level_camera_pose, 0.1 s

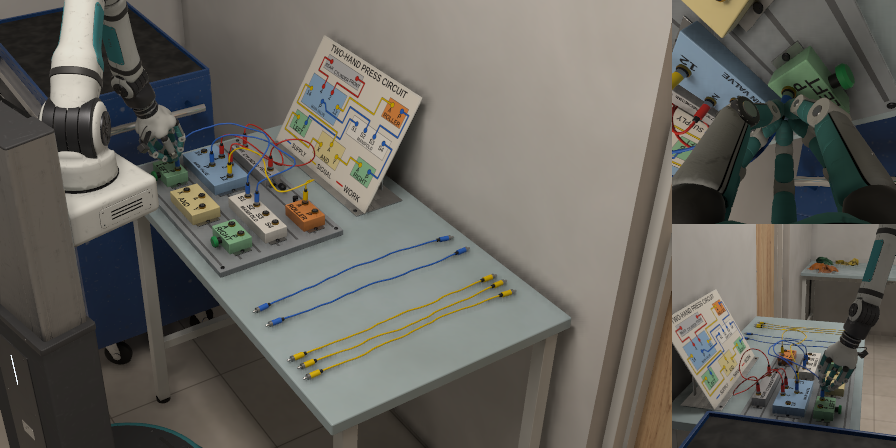R -411 1249 2203, 29 93 23, -46 -8 89, 7, tips 0 -12 147, 11 -4 147, 8 10 148, -6 9 147, -9 -4 147. Base. Camera 1346, 0 55 83, 100 0 0
R397812801529593523454492589007t500500500i500500500m500500500r500500500l500500500 B500500500

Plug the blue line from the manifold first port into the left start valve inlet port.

R397812801529593524454492589000t500502500i498500499m499498499r504484491l507513493
